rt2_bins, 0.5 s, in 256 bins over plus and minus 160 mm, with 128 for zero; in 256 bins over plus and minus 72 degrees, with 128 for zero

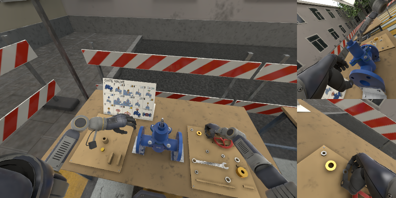R 588 -333 727, -1 19 -98, 100 7 0, 6, tips 18 32 106, 19 60 108, 7 44 67, -9 40 59, -21 40 54. L 411 166 943, 22 -40 -89, -44 78 -45, 40, tips 15 -19 124, 21 -74 125, 4 -74 125, -12 -75 122, -28 -77 109. Base. Camera 114 13 1490, 70 12 -70, 17 -99 0

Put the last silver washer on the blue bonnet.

0 128 128 153 128 128 128 243 128 124 129 127 130 129 128 128 128 127 130 128 128 128 128 128 128 128 128 128 128 149 128 128 128 128 128 128 128 128 128 128 128 128 128 128 128 128 128 128
